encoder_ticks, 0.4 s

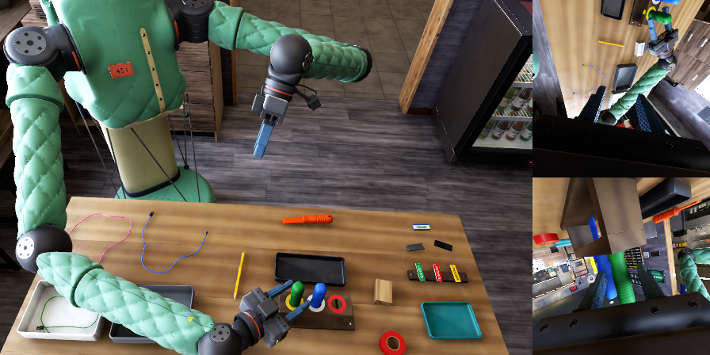R joints 64 21 -58 63 -49 64 104, 968 48 119, -9 97 -21, -100 -9 1, 50. L joints 78 45 -53 118 -89 84 -59, 712 102 344, 27 -52 -81, 71 -47 53, 50. Torso joints 584. Camera 1210 -227 949, -53 37 -76, 54 84 4
2780,2284,1390,2768,1492,2779,3233,50,2936,2564,1449,3387,1032,3003,1382,50,584

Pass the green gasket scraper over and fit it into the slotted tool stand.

2781,2325,1396,2808,1502,2788,3251,60,2936,2564,1449,3387,1032,3003,1382,50,584
